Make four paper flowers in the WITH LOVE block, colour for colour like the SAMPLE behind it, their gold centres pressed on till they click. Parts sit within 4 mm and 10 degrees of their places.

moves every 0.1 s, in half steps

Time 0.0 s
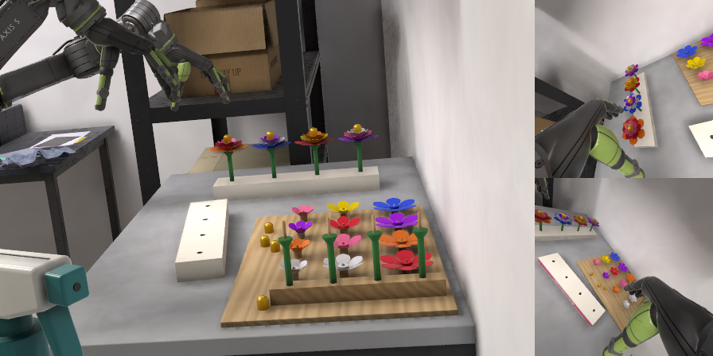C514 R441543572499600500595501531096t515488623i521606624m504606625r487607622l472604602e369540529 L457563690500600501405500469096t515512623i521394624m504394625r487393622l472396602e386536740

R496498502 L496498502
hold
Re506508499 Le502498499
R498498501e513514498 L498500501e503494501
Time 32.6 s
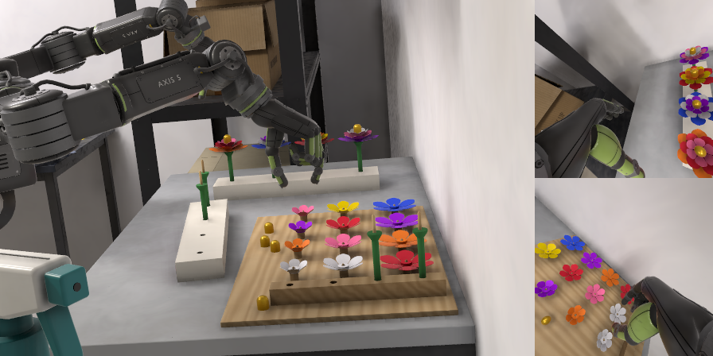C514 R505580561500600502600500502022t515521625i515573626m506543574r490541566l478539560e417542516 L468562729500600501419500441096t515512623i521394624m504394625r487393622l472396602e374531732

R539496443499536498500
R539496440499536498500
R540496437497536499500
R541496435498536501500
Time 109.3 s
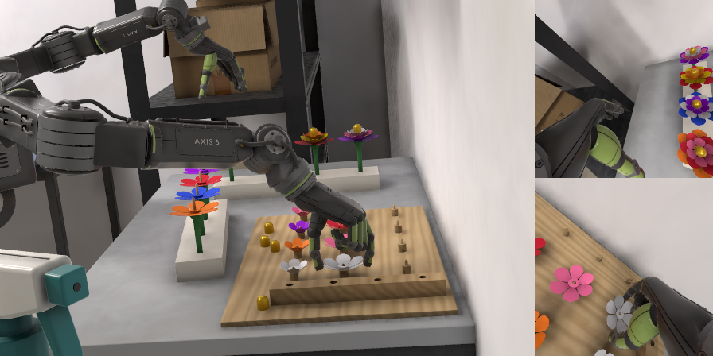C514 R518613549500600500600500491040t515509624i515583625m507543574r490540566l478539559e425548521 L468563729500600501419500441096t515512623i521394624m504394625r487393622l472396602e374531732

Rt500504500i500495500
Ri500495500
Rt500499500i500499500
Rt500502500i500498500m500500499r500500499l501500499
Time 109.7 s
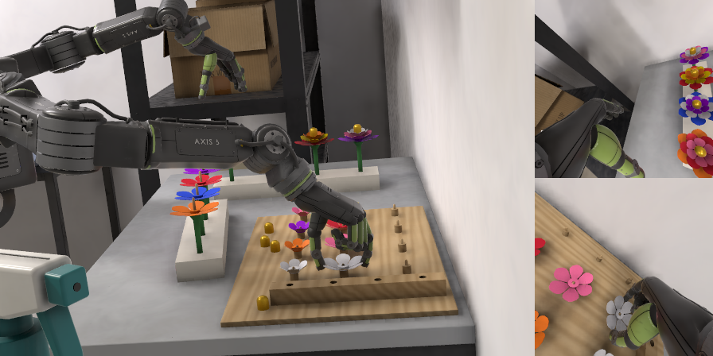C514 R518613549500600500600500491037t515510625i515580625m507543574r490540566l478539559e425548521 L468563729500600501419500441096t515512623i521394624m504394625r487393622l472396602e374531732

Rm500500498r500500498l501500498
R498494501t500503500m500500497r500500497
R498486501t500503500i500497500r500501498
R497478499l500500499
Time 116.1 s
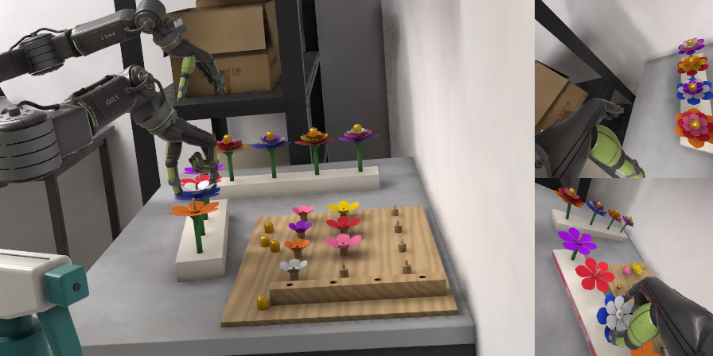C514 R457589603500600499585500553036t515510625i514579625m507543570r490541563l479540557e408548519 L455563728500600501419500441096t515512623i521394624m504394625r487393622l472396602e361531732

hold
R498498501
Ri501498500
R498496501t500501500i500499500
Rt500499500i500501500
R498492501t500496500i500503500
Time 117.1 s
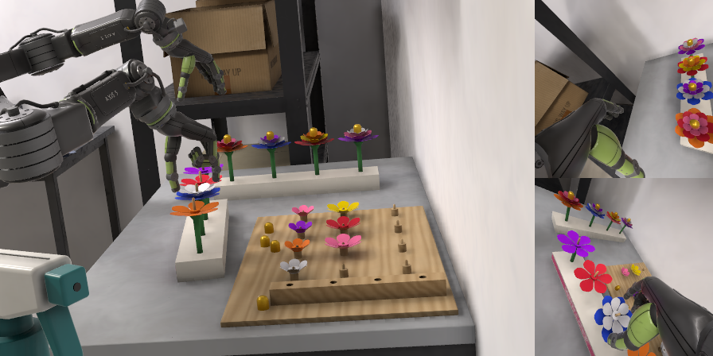C514 R458586602500600499585500553045t515505625i515587625m507543572r490541564l478540558e409548519 L455563728500600501419500441096t515512623i521394624m504394625r487393622l472396602e361531732

R517466494500504500500m500500502r500500502
R546478479500512500500l500500501
R574498465500520500500r500499501
R588512461500524500500
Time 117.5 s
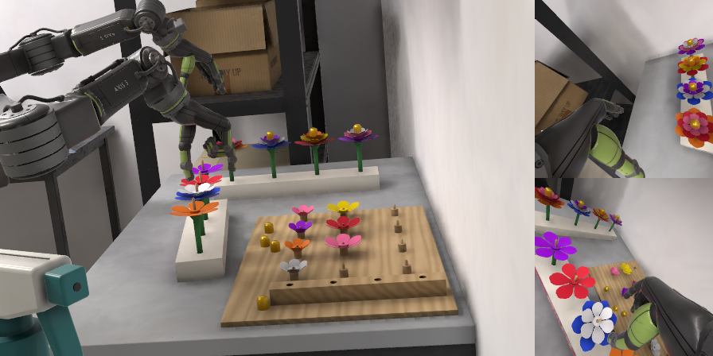C514 R468582598500600499589500545045t515506625i515588625m507543574r490541566l478539559e411547520 L455563728500600501419500441096t515512623i521394624m504394625r487393622l472396602e361531732

R588520461499526498500
R586528462499530498500
R582532463501532497500
R582536463501530497500
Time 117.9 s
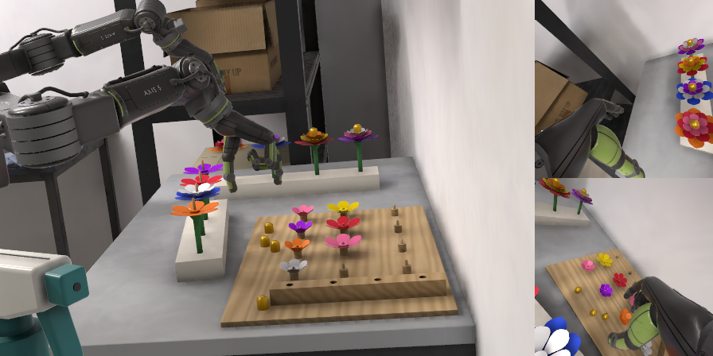C514 R487588590500600500597500525045t515506625i515588625m507543574r490540566l478539559e416544523 L455563728500600501419500441096t515512623i521394624m504394625r487393622l472396602e361531732

R581536462499530498500
R584536463499530498500
R582538463501528497500
R581536464501526497500
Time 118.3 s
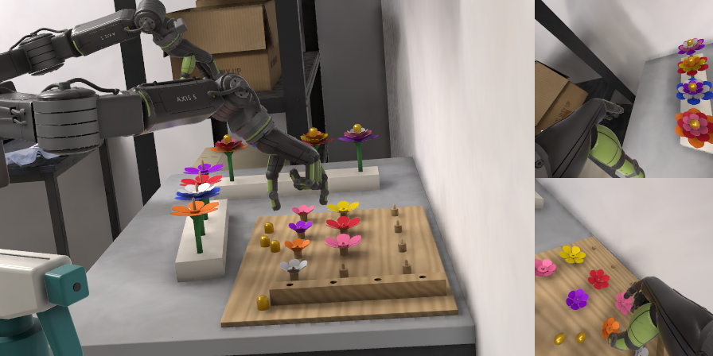C514 R506597582500600500600500504045t515506625i515588625m507543574r490540566l478539559e424542529 L455563728500600501419500441096t515512623i521394624m504394625r487393622l472396602e361531732

R576534464499524498500e542486544 Le501500497
R562526471499516498500
R544514480501510497500
R520508490499506498500
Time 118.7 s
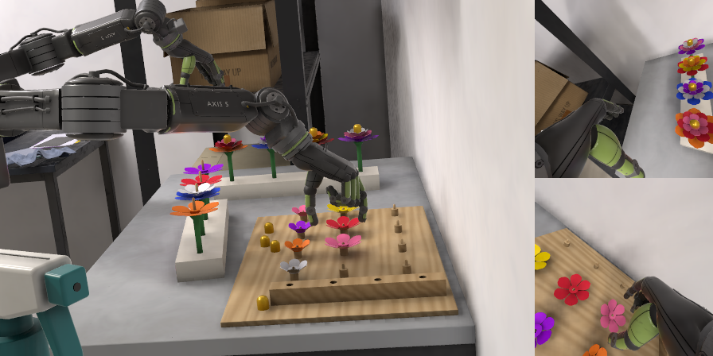C514 R520603576500600501600500491045t515506625i515588625m507543574r490540566l478539559e431540537 L455563728500600501419500441096t515512623i521394624m504394625r487393622l472396602e361531732

hold
hold
hold
R498512501500498500500
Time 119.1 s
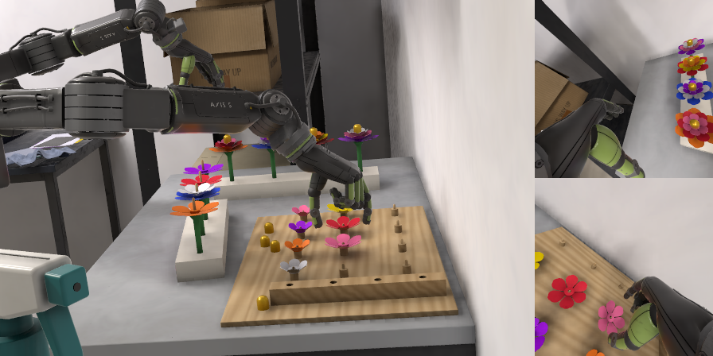C514 R521604576500600500599500490045t515506625i515588625m507543574r490540566l478539559e431540538 L455562728500600501419500441096t515512623i521394624m504394625r487393622l472396602e361531732

R497528499
R496534500
R496528502
R498522501
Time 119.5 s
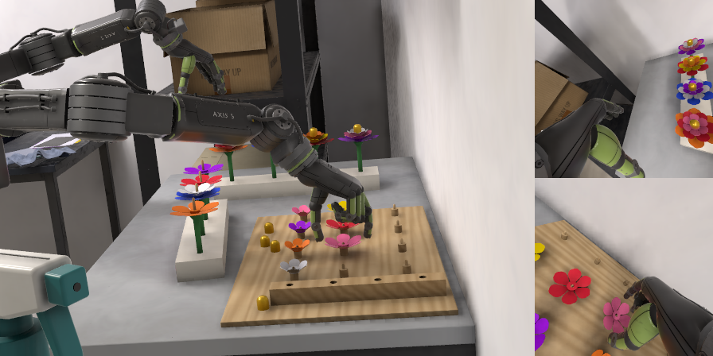C514 R521611576500600500600500490045t515506625i515588625m507543574r490540566l478539559e432542539 L455563728500600501419500441096t515512623i521394624m504394625r487393622l472396602e361531732

R498514501
R496506500
hold
hold
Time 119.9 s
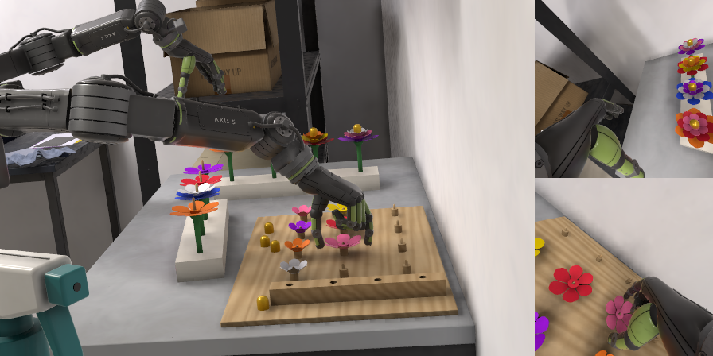C514 R521613575500600500600500490045t515506625i515588625m507543574r490540566l478539559e433542539 L455563728500600501419500441096t515512623i521394624m504394625r487393622l472396602e361531732

hold
Rt500504500i500495500
hold
Ri500495500
Rt500503500i500495500
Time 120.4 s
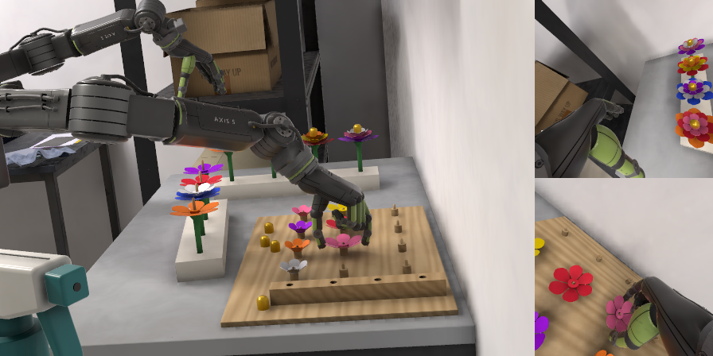C514 R521613575500600500600500490039t515509625i515583625m507543574r490540566l478539559e433542539 L455563728500600501419500441096t515512623i521394624m504394625r487393622l472396602e361531732

Rt500503500i500495500
Rt500503500i500495500
Rt500501500i500498500
Rt501502500i501498500m500500498r500501498l501500499
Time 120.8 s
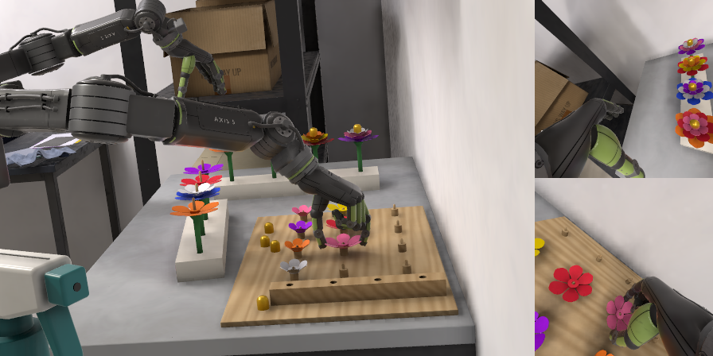C514 R521613575500600500600500490036t515510625i515579626m507543574r490540566l478539559e433542539 L455563728500600501419500441096t515512623i521394624m504394625r487393622l472396602e361531732

R496492502t501503500i501497500l501500498
R496486502t500503500m500500497r500500497
R498480501r500500498l500500498
R497474499
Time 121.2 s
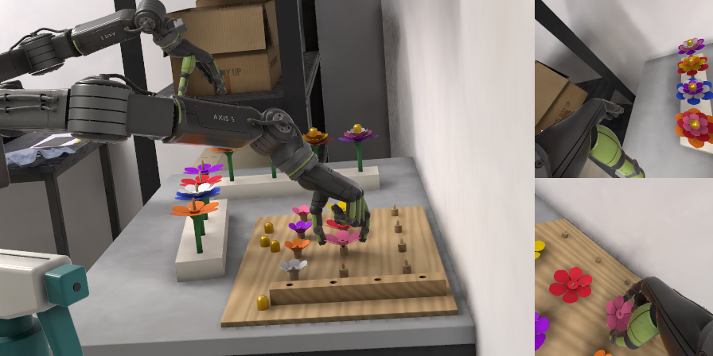C514 R521611576500600500600500490036t515511625i515579626m507543571r490540563l479540557e432542539 L455563728500600501419500441096t515512623i521394624m504394625r487393622l472396602e361531732

R492466506502498499500
R482456518502496499500
R466454539500492500500
R447458564500488500500
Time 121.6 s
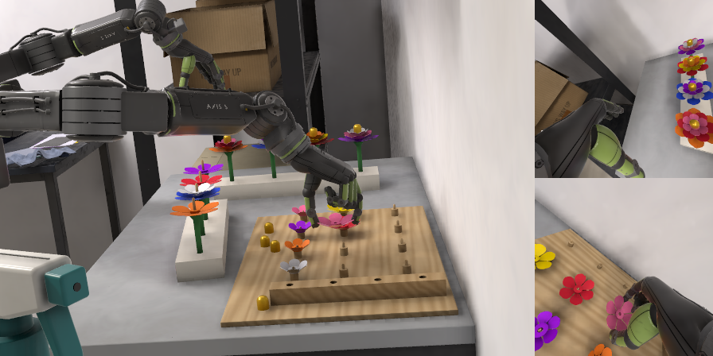C514 R517603580500600501600500494036t515511625i515579626m507543571r490540563l479540557e430541536 L455563728500600501419500441096t515512623i521394624m504394625r487393622l472396602e361531732

R435464580500484500500
R430464584500480500500
R431464586500476500500e503490505
R431466586498476501500e506484508
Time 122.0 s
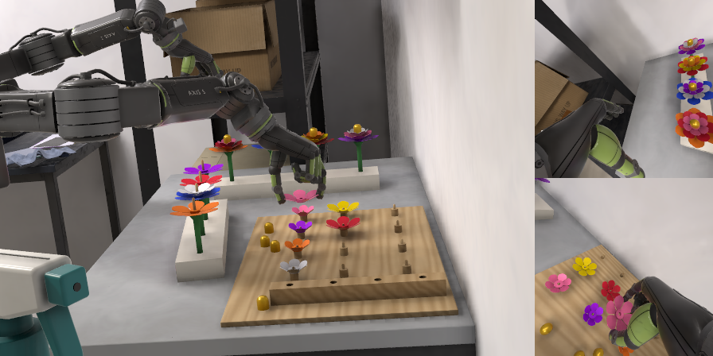C514 R503596597501600500600499508036t515511625i515579626m507543571r490540563l479540557e429540535 L455563728500600501419500441096t515512623i521394624m504394625r487393622l472396602e361531732

R431466586501476502500
R430466584501474502500
R430466584500474500500
R431466586500474500500
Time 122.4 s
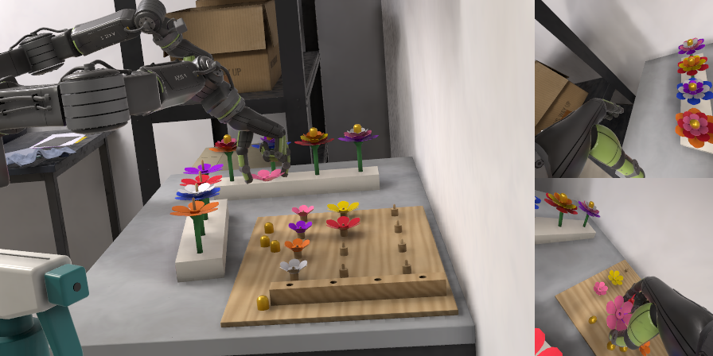C514 R488589616501600500596499527036t515511625i515579626m507543571r490540563l479540557e432537538 L455563728500600501419500441096t515512623i521394624m504394625r487393622l472396602e361531732

R429468587501474502500e522478531
R429470587501476502500e525472541
R431472586500478500500
R428476585500480500500
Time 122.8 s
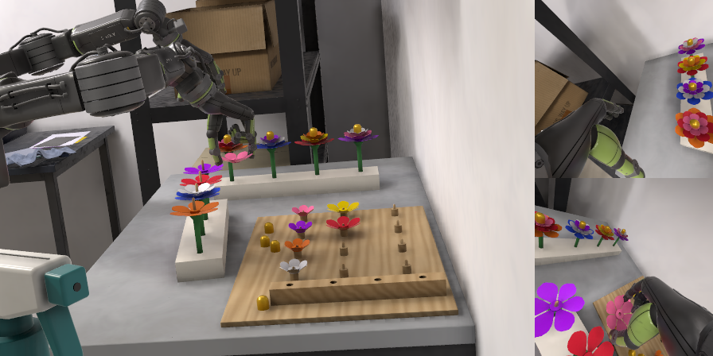C514 R473583634501600500590499544036t515511625i515579626m507543571r490540563l479540557e437532547 L455563728500600501419500441096t515512623i521394624m504394625r487393622l472396602e361531732

R437478576500482500500
R451484558500488500500
R469490536501494502500
R485494514
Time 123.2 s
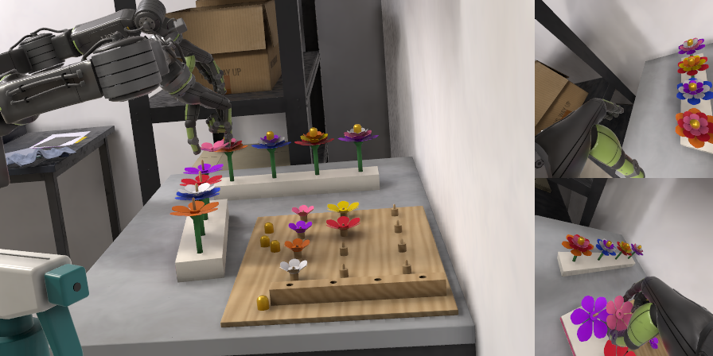C514 R463580647500600500585500552036t515511625i515579626m507543571r490540563l479540557e441529556 L455563728500600500419500441096t515512623i521394624m504394625r487393622l472396602e361531732

hold
Rt501503500
hold
R488502508e502490508
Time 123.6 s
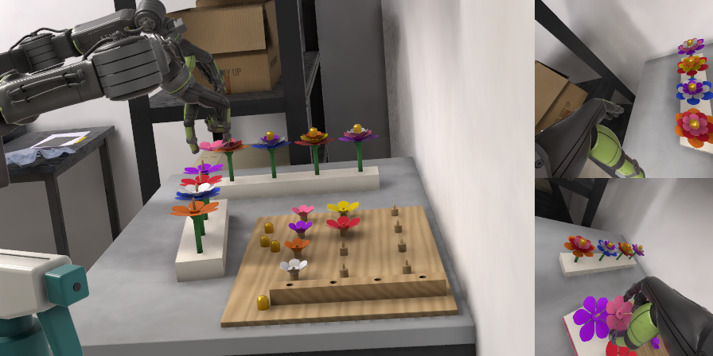C514 R463580647500600500585500552036t515511625i515579626m507543571r490540563l479540557e441529556 L455563728500600501419500441096t515512623i521394624m504394625r487393622l472396602e361531732

R475508521
R469512527
R472516521502502499500
R483516511
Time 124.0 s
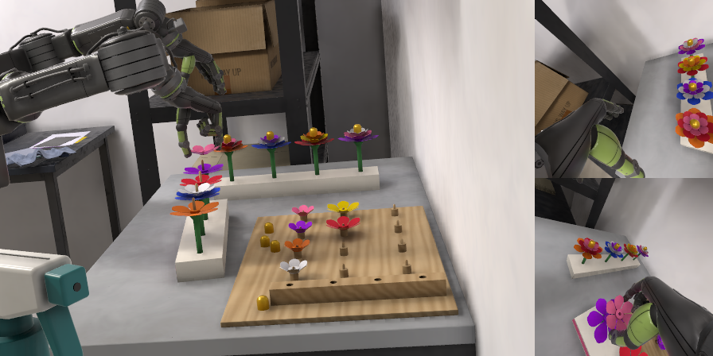C514 R458582651500600501586500552036t516511625i515579626m507543571r490540563l479540557e443527561 L455563729500600501419500441096t515512623i521394624m504394625r487393622l472396602e361531732

R491516504
R496514502
R497514499
R497516499
